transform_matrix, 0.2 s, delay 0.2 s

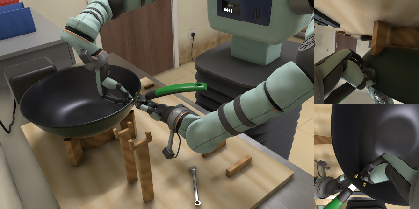R 497 -48 1005, -51 72 -47, 30 -36 -88, 0, tips 11 38 103, 18 44 105, 4 44 105. L 487 -35 998, 53 -72 44, 59 69 42, 6, tips 16 -25 91, 15 -51 92, 5 -36 57. Base. Camera 831 484 1397, -52 -65 -56, -75 66 -7
right matrix: 0.805 0.299 -0.513 0.497 0.592 -0.358 0.722 -0.048 0.032 -0.885 -0.465 1.005; gripper: 0.000; thumb: 0.011 0.038 0.103; index: 0.018 0.044 0.105; middle: 0.004 0.044 0.105
left matrix: 0.606 0.592 0.531 0.487 -0.041 0.690 -0.723 -0.035 -0.794 0.416 0.442 0.998; gripper: 0.006; thumb: 0.016 -0.025 0.091; index: 0.015 -0.051 0.092; middle: 0.005 -0.036 0.057
base: 0.000 0.000 0.000

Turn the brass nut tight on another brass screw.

right matrix: 0.805 0.298 -0.513 0.496 0.593 -0.359 0.721 -0.046 0.031 -0.885 -0.465 1.004; thumb: 0.013 0.041 0.102; index: 0.017 0.041 0.104; middle: 0.004 0.043 0.105
left matrix: 0.098 0.840 0.533 0.487 -0.341 0.532 -0.775 -0.034 -0.935 -0.106 0.339 0.997; thumb: 0.015 -0.026 0.090; index: 0.015 -0.053 0.092; middle: 0.005 -0.036 0.061
